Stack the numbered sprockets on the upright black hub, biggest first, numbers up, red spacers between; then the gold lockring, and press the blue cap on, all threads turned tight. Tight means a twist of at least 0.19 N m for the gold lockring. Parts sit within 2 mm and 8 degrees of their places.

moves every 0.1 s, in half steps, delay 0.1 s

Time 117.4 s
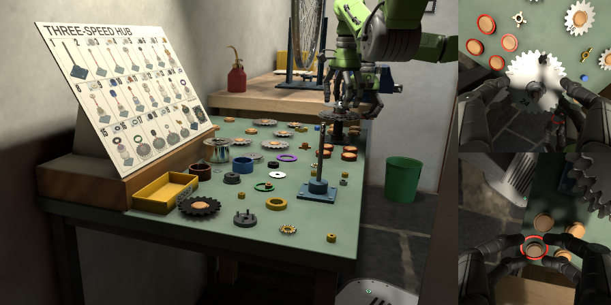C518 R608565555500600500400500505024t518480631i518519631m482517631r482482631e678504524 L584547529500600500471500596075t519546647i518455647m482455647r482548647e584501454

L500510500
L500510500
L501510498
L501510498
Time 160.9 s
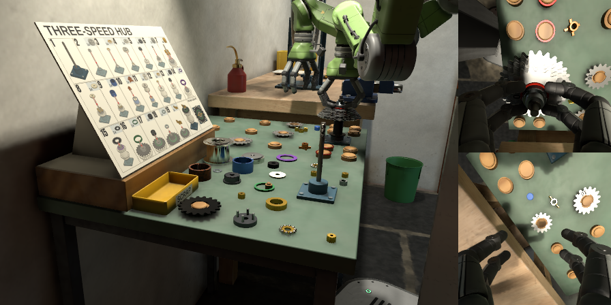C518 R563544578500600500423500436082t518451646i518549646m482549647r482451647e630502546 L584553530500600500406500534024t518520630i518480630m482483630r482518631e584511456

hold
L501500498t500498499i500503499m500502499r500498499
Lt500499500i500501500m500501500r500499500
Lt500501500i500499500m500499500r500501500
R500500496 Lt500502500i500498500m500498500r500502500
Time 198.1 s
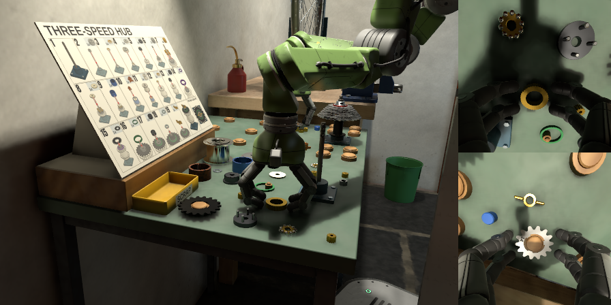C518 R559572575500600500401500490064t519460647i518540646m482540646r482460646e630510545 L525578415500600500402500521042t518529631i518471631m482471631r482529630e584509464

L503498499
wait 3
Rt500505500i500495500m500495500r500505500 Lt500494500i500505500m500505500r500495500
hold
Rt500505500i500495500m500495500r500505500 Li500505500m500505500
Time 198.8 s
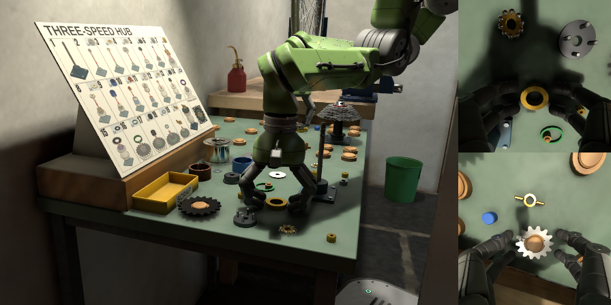C518 R559572575500600500401500490063t519461647i518539646m482539646r482461646e630510545 L525578415500600500402500521040t518528631i518472631m482472631r482528630e584509464

Rt500505500i500495500m500495500r500505500 Lt500498500i500505500m500505500r500495500
Rt500505500i500495500m500495500r500505500 Lt500499500i500505500m500505500r500495500
Rt500505500i500495500m500495500r500505500 Lt500499500i500505500m500505500
Rt500505500i500495500m500495500r500505500 Lt500498500i500505500m500505500r500495500
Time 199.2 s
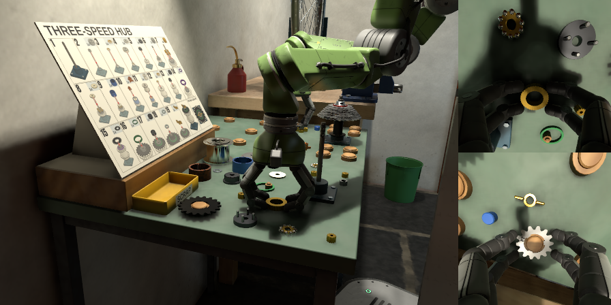C518 R559572575500600500401500490050t519467647i518533646m482533646r482467647e630510545 L525578415500600500402500521028t518523631i518478631m482478630r482522630e584509464

Rt500501500i500499500m500500501r500505500 Lt500497500i500505500m500505500r500495500
Rt500503499i500496499m500495499r500504499 Lt500496500i500501500m500505500r500501500
R503500499t500506498i500491498m500490498r500508498 Lt500501500i500501500m500501500r500499500
Rr500507498 Lt500499499i500505498m500504498r500496498
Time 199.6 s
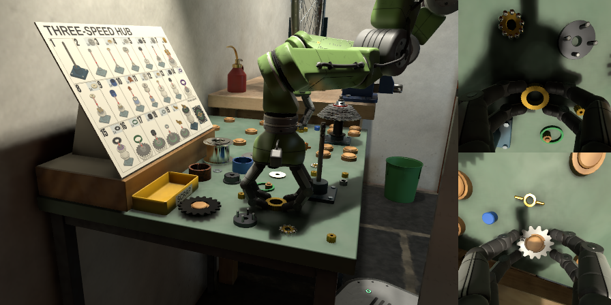C518 R559572575500600500401500490046t519470647i518531647m482532647r482470647e630510545 L525578415500600500402500521023t518521631i518481631m482482631r482519631e584509464

Rt500506499i500492499m500491498r500507499 Lt500496497i500508496m500507496r500492496
Rt500505500i500492499m500492499r500508499 Lt500495497i500509495m500508495r500490495
Rt500505499i500491498m500491498r500510498 Lm500508496r500490496
Rt500506499i500489498m500490498r500512498
Rt500507498i500488497m500489497r500513497
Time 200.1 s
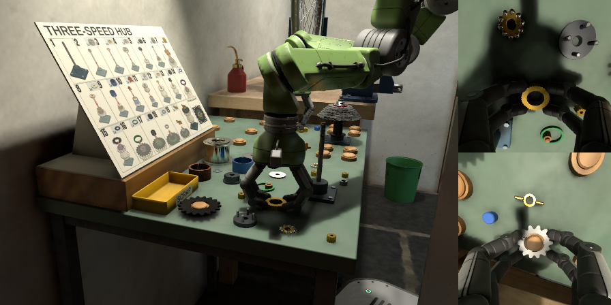C518 R559572575500600500401500490037t519474646i518527646m482527646r482472646e630510545 L525578415500600500402500521023t518521630i518482631m482483631r482520630e584509464

hold
hold
R504484498 L501480498
R508464491 L501460498
R516444472 L502444501
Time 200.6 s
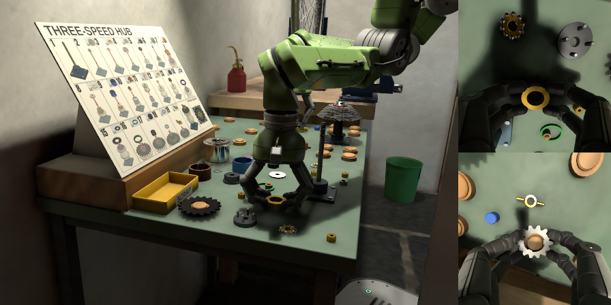C518 R559570574500600500401500490037t519475646i518527646m482527646r482472646e630510545 L525575415500600500402500521023t518521630i518482631m482483631r482520631e584509464

R530438450 L503440502
R539430435 L503436499
R543428425 L502436501
R543426421 L496438510
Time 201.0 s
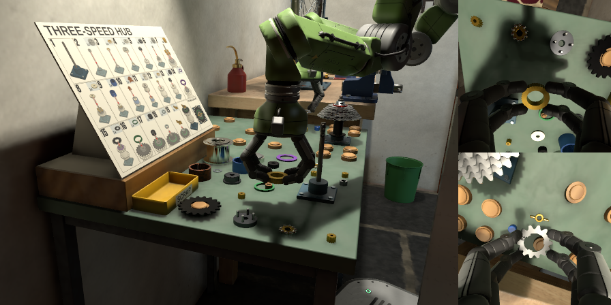C518 R565556564500600500401500490037t519475646i518527646m482527646r482472646e636509541 L525563415500600500402500522023t518521630i518482631m482483631r482520631e585506464

R543426421 L490444520500498500500
R545426422 L486454534500486500500
R545430422 L478466545500472500500
R547448416 L467480567501460498500
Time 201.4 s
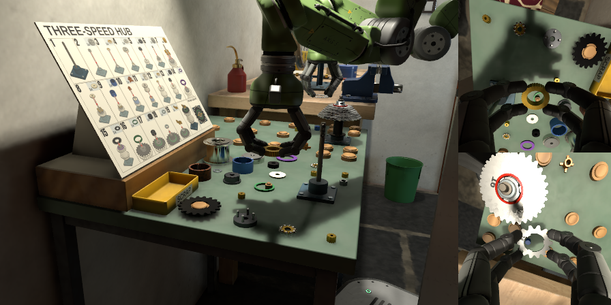C518 R574541547499600501401500490037t519475646i518527646m482527646r482472646e645505538 L523552420500600499401500515023t518521630i518482631m482483631r482520631e585503464

R547470416 L458492585503452499500
R540496430 L451498595502448501500
R528516452 L450498596502448501500
R517528473 L453498596502448501500
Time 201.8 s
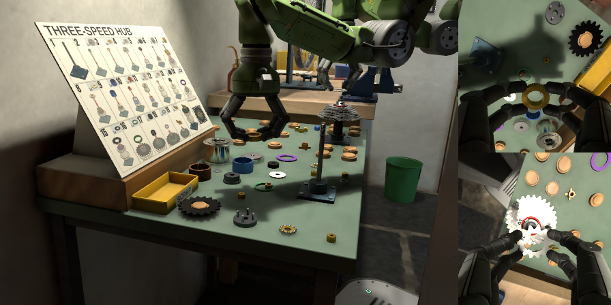C518 R583536532500600501401500490037t519475646i518527646m482527646r482472646e654502537 L513551438500600499402500481023t518521630i518482631m482483631r482520631e584504464

R506530490 L459500597502448501500
R502520497 L470500599502450501500
L479498603502452501500
R503500499 L497498605502452501500
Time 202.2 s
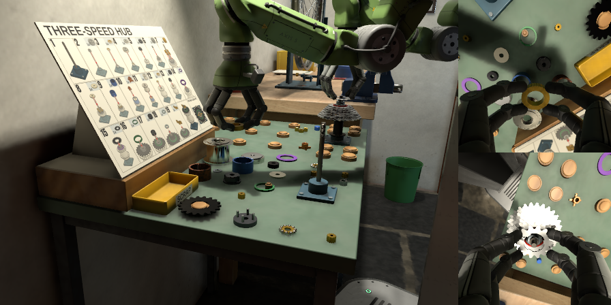C518 R584541529500600500401500490037t519475646i518527646m482527646r482472646e655506538 L506550458500600499415500447023t518521630i518482631m482483631r482520631e580507463

L516498605502450501500
L538498596502446501500
L559498585503446499500
L582500569503448499500
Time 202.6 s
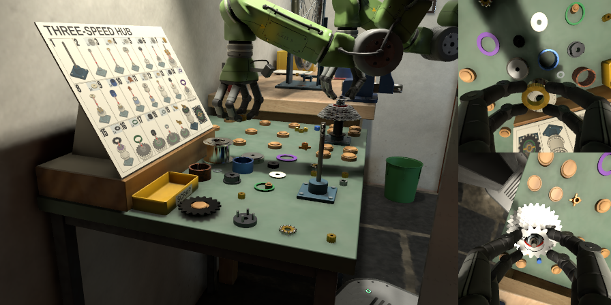C518 R584541529500600500401500490037t519475646i518527646m482527646r482472646e655506537 L510550479500600499440499420023t518521630i518482631m482483631r482520631e581509464

L595500551503450499500
L602500534503450499500
L603500521503450499500
L605500510501450498500
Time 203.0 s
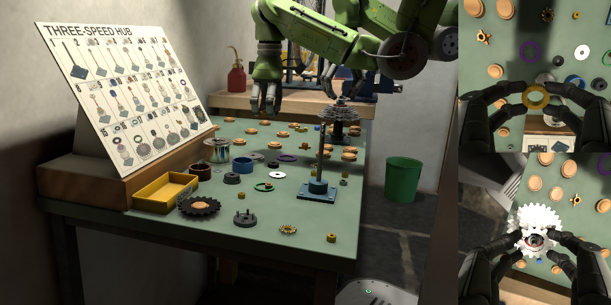C518 R584541529500600500401500490037t519475646i518527646m482527646r482472646e655506538 L529550489499600500473499404023t518521630i518482631m482483631r482520631e594510459

L608500502501450498500
L613500498501448498500
L614502497501448498500
L608500495501452498500
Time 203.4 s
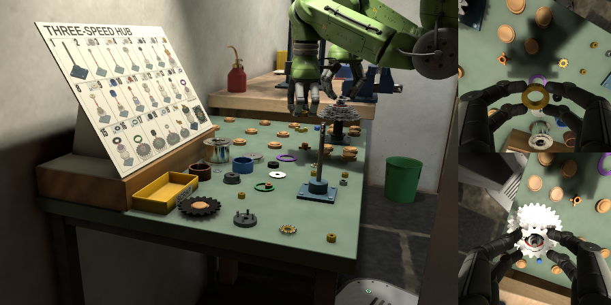C518 R584541529500600500401500490037t519475646i518527646m482527646r482472646e655506537 L551550490499600500509500400023t518521630i518482631m482483631r482520631e607508445

L598500496501456498500
L575500498501466498500
L550502499501478498500
R499500502 L526502500501488498500
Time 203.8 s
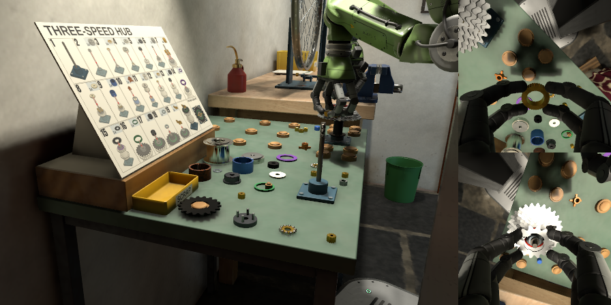C518 R584541529500600500401500490037t519475646i518527646m482527646r482472646e656506537 L569550489499600500537500407023t518521630i518482631m482483631r482520631e607503425

L510500499
Re515458502 Le507478500
L502500501501500498500
Re512468500 L502500501e504480498
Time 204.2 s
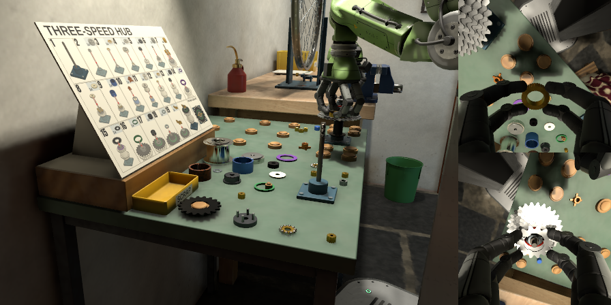C518 R584541530501600500401501490037t519475646i518527646m482527646r482472646e656503538 L571550489500600500540500408023t518521630i518482631m482483631r482520631e604502421

Le501480498
Le499480497
Le499480497
Le499480497
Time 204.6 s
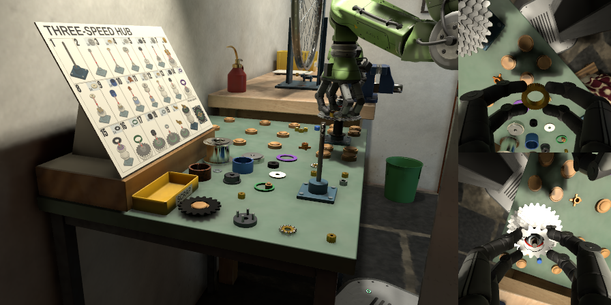C518 R584541529500600500401500490037t519475646i518527646m482527646r482472646e658499538 L571550489500600500540500408023t518521630i518482631m482483631r482520631e605502422

hold
Le498480499
L499500502
Le498482499
Le498480496
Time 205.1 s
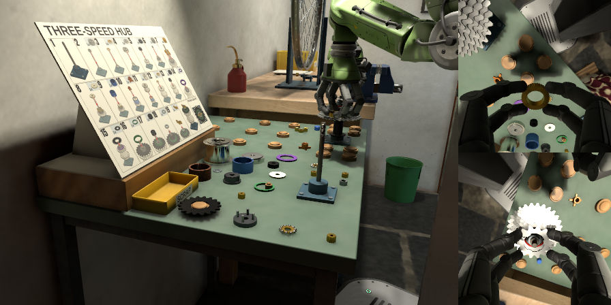C518 R584541529500600500401500490037t519475646i518527646m482527646r482472646e658499538 L571550489500600500540500408023t518521630i518482631m482483631r482520631e605502422

Le498480496
Le498480496
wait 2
R500502500
R500506500500498500500
R500510500500496500500
R499510502
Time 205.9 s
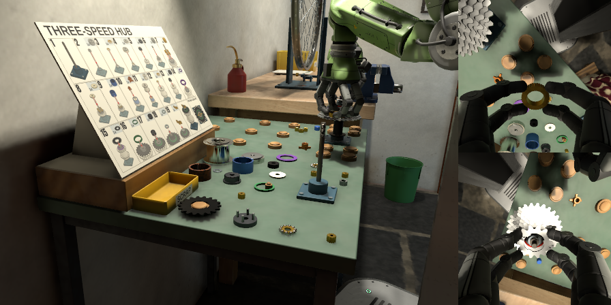C518 R584542529500600500401500489037t519475646i518527646m482527646r482472646e658499538 L571550489500600500540500408023t518521630i518482631m482483631r482520631e605502422

R499510502500498500500
R500510500
R502512501
R502510501
